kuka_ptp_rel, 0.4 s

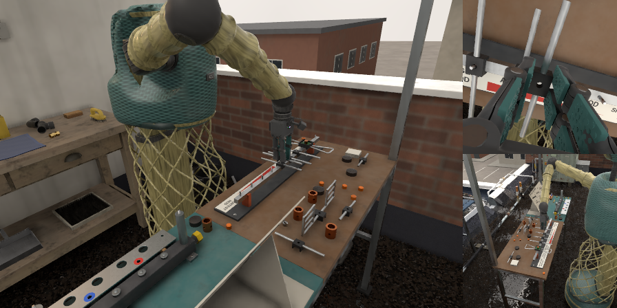R joints 108 34 50 125 -95 -57 98, 559 -89 130, 1 0 -100, -18 -98 0, 23. Torso joints 809. Base. Camera 888 -1019 616, -46 77 -44, 87 49 -5

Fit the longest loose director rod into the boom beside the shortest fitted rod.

PTP_REL {A1 0.43, A2 3.11, A3 -1.80, A4 1.18, A5 -1.49, A6 0.34, A7 -1.61}
GRIP(13.8)
SET_torso({t1 -1.0})
